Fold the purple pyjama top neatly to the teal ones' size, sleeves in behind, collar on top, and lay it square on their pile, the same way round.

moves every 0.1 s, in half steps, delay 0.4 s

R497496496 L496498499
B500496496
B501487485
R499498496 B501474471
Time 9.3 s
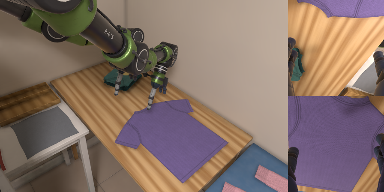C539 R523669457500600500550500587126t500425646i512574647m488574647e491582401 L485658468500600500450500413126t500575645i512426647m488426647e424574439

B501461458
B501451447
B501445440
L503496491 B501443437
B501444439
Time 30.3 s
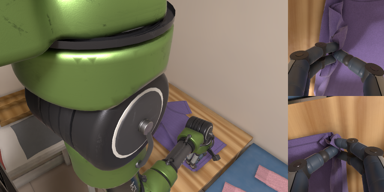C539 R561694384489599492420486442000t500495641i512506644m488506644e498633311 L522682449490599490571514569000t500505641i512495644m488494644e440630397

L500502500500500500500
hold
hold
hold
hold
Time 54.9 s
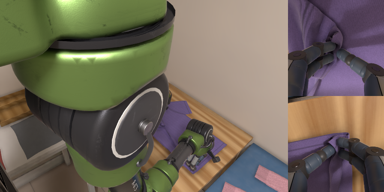C539 R563699385489599492420486442007t500488644i512512646m488512646e500632312 L529697456490599491571513569007t500512644i512488646m488488646e449626403

R505498503t500497500i500504500m500504500 L505498503t500503500i500496500m500496500
R507496505502500498500t500495500i500506500m500505500 L507496505t500506500i500494500m500494500
R510494508m500504500 L510494508502500498500
R512490510503500495500i500503500m500503500 L512490510504500497500
R512486512503500495500 L512486512505500495500
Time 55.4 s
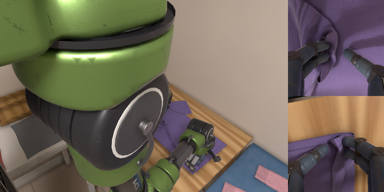C539 R564699386489599492420486442025t500478646i512520647m488521647e501632313 L530697457490599491571513569025t500521646i512480647m488480647e451625404

R512482510505500495500 L512482512505500495500
R514478512505500495500 L514478512505500495500
R514474510505500495500 L514474512505500495500
R514472512503500493500 L514470512505500495500
R514468512503500493500 L514468512
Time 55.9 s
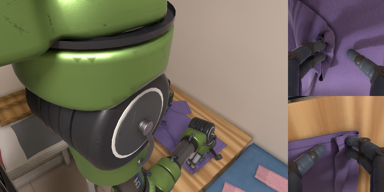C539 R566698388491599493419488442035t500473646i512526647m488526647e502632315 L532696458491599492571512569036t500527646i512474647m488474647e452625405

R514466512503500493500 L514466512503502495500
R514462512503500495500 L514462512505502495500
R514460512505500495500 L514460512505500495500
R514456512505500495500 L512458510505500495500
R514456512505500495500 L514456510503500495500
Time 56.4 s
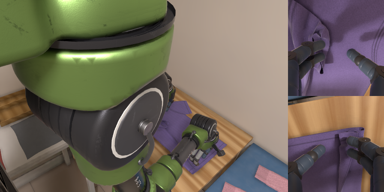C539 R569693390494600496419493442035t500473646i512526647m488526647e502632315 L535692461495600495572507570037t500527646i512474647m488474647e453624405

R514452512503500495500 L514452510503500495500
R512454512503500495500 L514452512503500495500
R510464508 L510464508
hold
hold
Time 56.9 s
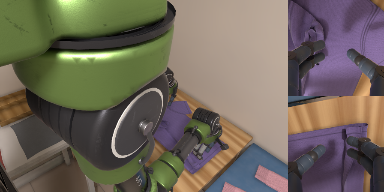C539 R572686392498600499419497442035t500473646i512526647m488526647e503631316 L538685463498600498572503569037t500527646i512474647m488474647e454624406

hold
L498496498
R498498498
hold
Rt500505500i500496500m500495500
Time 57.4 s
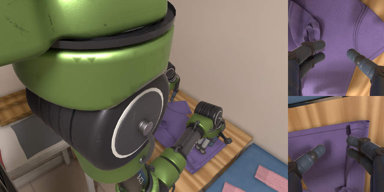C539 R574680394499600500419500442035t500473646i512526647m488526647e504631317 L540679465499600499572501569037t500527646i512474647m488474647e454623406

R495500497t500506500i500495500 L495500497502500500500
R491500493i500495500m500494500 L493500493
R484502489t500506500i500495500m500494500 L485502486504500497500
R477504484t500506500i500495500m500494500 L478502477505500495500
R470508479t500506500i500495500m500494500 L471504471507500493500
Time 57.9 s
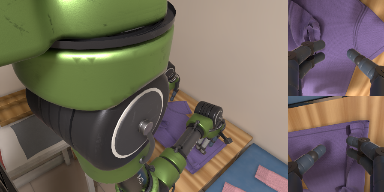C539 R574680394499600500419500442032t500475646i512524647m488524647e504631317 L540678465500600500572501569037t500527646i512474647m488474647e454623406

R465512474t500506500i500495500m500494500 L468506467508500490500
R463514474t500505500i500495500m500494500 L466510465508500490500
R463518472t500504500i500495500 L466512465508500490500
R465522474500500498500t500501500i500499500m500499500 L468516467508500490500
R465526476t500507497i500495498m500495498 L468520469508500490500
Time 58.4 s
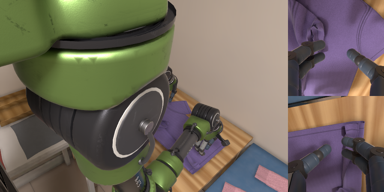C539 R570681392500600500419500442015t500484646i512517647m488516647e502632315 L537679462502600502572497569037t500527646i512474647m488474647e450626403

R468530477t500501500i500497500m500499500 L471526471508500490500
R470534481 L473532472508500490500
R475538482 L477536475508500490500
R479540485 L480540479508500490500
R484544489t500499500 L483544483508500490500
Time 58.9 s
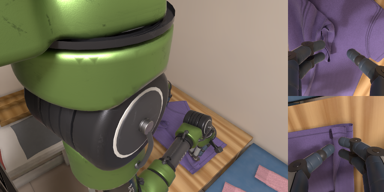C539 R564685387500600500419500442003t500491645i512511646m488510646e497633309 L531682456508599508572488569037t500527646i512474647m488474647e440630396

R486546490 L487546486509500492500
R491542495 L490544492509500492500
R495538497 L495538495509500492500
R498530498 L495530497
R500522500 L500520498505500495500
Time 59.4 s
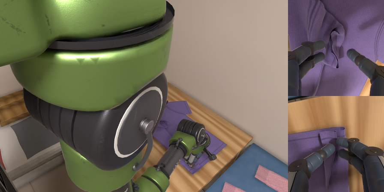C539 R560692384500600500419500441004t500489646i512510647m488510647e493634305 L528689452514598514571480568037t500527646i512474647m488474647e432633391

L500512498
hold
hold
hold
hold
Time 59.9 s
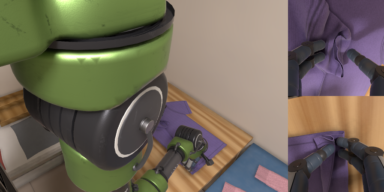C539 R559699384500600500419500442004t500489646i512510647m488510647e493634305 L527695451518597518570475567037t500527646i512474647m488474647e429633389

R500500500
R502500502t500497500i500502500m500502500 L500498500
L502498502
R505502503t500494501i500504500m500504500 L503498504
R505502503t500494501 L505498505
R505500503t500493501i500505500m500504500 L507498507
R505500503t500493501 L510500508
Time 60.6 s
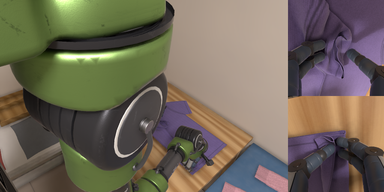C539 R559699384500600500419500442004t500489645i512510647m488511647e493634305 L527696451518597519570474567037t500527646i512474647m488474647e429633389

R505500503t500492501i500504500m500504500 L512500510
R505500503t500493500i500503500 L512500510
R505502503t500492500i500504500m500504500 L514498512
R505502503 L514498512
R505500505t500494500i500504500m500504500 L517498513
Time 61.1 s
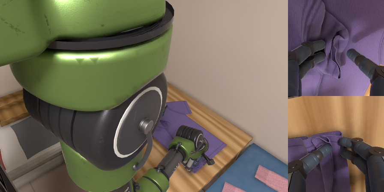C539 R560699385500600500419500442016t500482646i512516647m488515647e494634306 L529696453518597518570474567037t500527646i512474647m488474647e431633390

R505500505 L515498514
R505500505t500494501i500504500m500504500 L515498514
R505500505 L517498513
R505500503t500494501i500504500m500504500 L517498513
R505500503 L514500512
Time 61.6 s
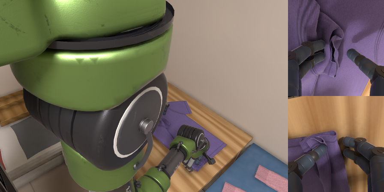C539 R561700386500600500419500442028t500475645i512520647m488520647e495634307 L531696455518597518570474567037t500527646i512474647m488474647e434632392

R505500503t500495500i500504500m500505500 L515498514
R505500503t500496500 L515498514
R505500503t500495500i500504500m500504500 L516498511
R505500503 L516498511
R505500503t500495500i500505500m500504500 L516498511
